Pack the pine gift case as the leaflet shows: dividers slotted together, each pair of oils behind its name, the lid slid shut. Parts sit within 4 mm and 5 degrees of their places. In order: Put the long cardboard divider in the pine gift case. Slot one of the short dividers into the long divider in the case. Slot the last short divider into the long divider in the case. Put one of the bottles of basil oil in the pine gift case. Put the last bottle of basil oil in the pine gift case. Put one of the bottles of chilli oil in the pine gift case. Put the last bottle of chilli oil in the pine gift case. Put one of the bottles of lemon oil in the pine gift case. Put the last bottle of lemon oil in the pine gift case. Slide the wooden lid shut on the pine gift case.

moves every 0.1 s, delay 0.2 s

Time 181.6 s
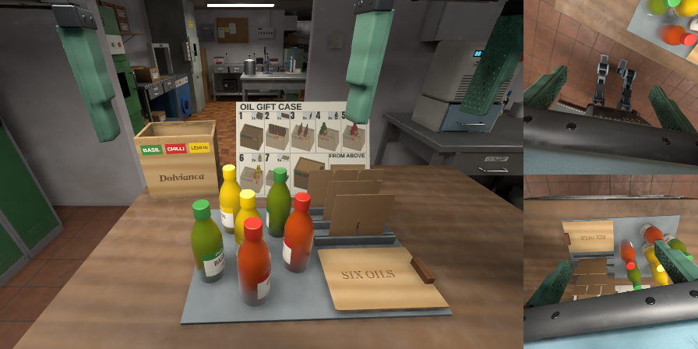C530 R532514299500600500403500477110e598496282 L455515289500600501597499522110e399497250 E488530

hold
R500498500 L500498500
R500493499e500495500 L500493499e501495500
R500486498e500487499 L500486499e501487499
R500479499501500500500e500480497 L500479499501500500500e501480497
R500475499e499477496 L501475499e503477496
R500472499e498475495 L501472499e505475495
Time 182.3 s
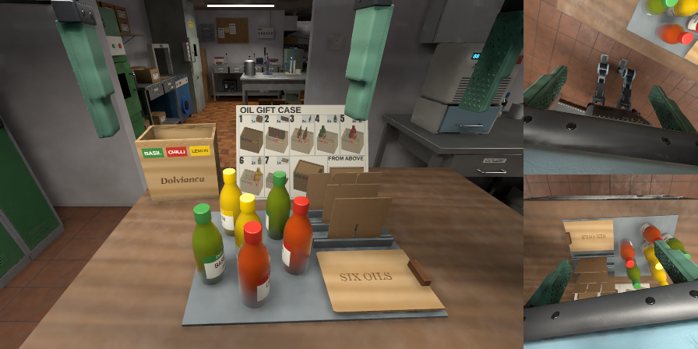C530 R532513300500600500403500477110e598497282 L454514290500600501598500522110e399499251 E488530

R501475499e499477496 L500475499e503476496
R501476499501500500500e500477496 L500476499501500500500e502477495
R500478499e500478496 L500478499e502477495
R500478499e499478496 L500478499e503477495
R500478499e500478496 L500478499e503478496
